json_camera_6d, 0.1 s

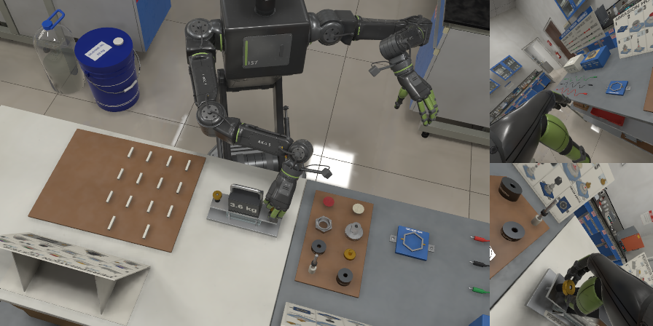R 95 148 1604, -29 47 83, -26 80 -54, 20, tips 7 27 123, 25 62 125, 5 62 125, -10 43 56, -22 42 51. L 529 -156 1611, 14 71 69, -60 -49 63, 96, tips 15 12 123, 21 -106 124, 4 -106 125, -13 -107 122, -28 -104 102. Base. Camera 1510, 2 -56 -83
{"right": {"position": [0.095, 0.148, 1.604], "rotation": [0.923, 0.371, 0.106, -0.259, 0.799, -0.543], "gripper": 0.020, "thumb": [0.007, 0.027, 0.123], "index": [0.025, 0.062, 0.125], "middle": [0.005, 0.062, 0.125], "ring": [-0.010, 0.043, 0.056], "little": [-0.022, 0.042, 0.051]}, "left": {"position": [0.529, -0.156, 1.611], "rotation": [-0.787, 0.505, -0.354, -0.600, -0.494, 0.629], "gripper": 0.096, "thumb": [0.015, 0.012, 0.123], "index": [0.021, -0.106, 0.124], "middle": [0.004, -0.106, 0.125], "ring": [-0.013, -0.107, 0.122], "little": [-0.028, -0.104, 0.102]}, "base": [0.000, 0.000, 0.000]}

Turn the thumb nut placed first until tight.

{"right": {"position": [0.101, 0.146, 1.604], "rotation": [0.924, 0.368, 0.105, -0.258, 0.803, -0.537], "gripper": 0.024, "thumb": [0.007, 0.024, 0.123], "index": [0.026, 0.065, 0.125], "middle": [0.006, 0.065, 0.125], "ring": [-0.010, 0.043, 0.056], "little": [-0.021, 0.042, 0.051]}, "left": {"position": [0.530, -0.156, 1.611], "rotation": [-0.787, 0.505, -0.355, -0.600, -0.494, 0.629], "gripper": 0.096, "thumb": [0.015, 0.012, 0.123], "index": [0.021, -0.106, 0.124], "middle": [0.004, -0.106, 0.125], "ring": [-0.013, -0.107, 0.122], "little": [-0.028, -0.104, 0.102]}, "base": [0.000, 0.000, 0.001]}
